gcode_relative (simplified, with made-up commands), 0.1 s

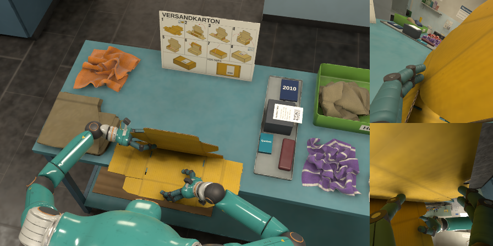R 381 -26 819, 31 72 -63, -91 42 3, 104, tips 0 -61 146, 12 60 147, -12 60 147. L 501 83 892, 8 -98 -21, -90 -16 40, 27, tips 0 23 146, 12 -19 146, -12 -22 148. Base. Camera -241 -281 2287, 52 16 -84, 22 -97 -5

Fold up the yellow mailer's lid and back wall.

T1 G91 G1 X0.0 Y0.0 Z0.0 A0.0 B0.0 C0.0 S111.8
T1 M100 (index) 0.0 -1.3 0.8
T2 G91 G1 X-5.9 Y-0.4 Z-3.4 A0.5 B-1.1 C-0.7 S29.7
T2 M100 (thumb) 0.0 -4.6 -1.2
T2 M100 (index) 0.0 1.0 -0.2
